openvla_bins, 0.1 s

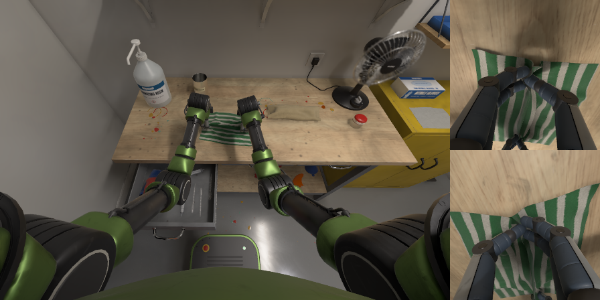R 104 -112 917, 0 55 84, -17 83 -54, 0, tips 0 -8 144, 12 2 146, -12 3 146. L -100 -132 919, 0 53 85, 7 -85 53, 0, tips 0 7 144, 12 -2 146, -12 -4 144. Base. Head 0 58. Camera 1638, 0 -53 -85

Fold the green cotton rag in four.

128 126 125 128 128 128 0 128 128 128 128 128 128 128 128 128 128 126 125 128 128 128 0 128 128 128 128 128 128 128 128 128 128 128 128 128 128
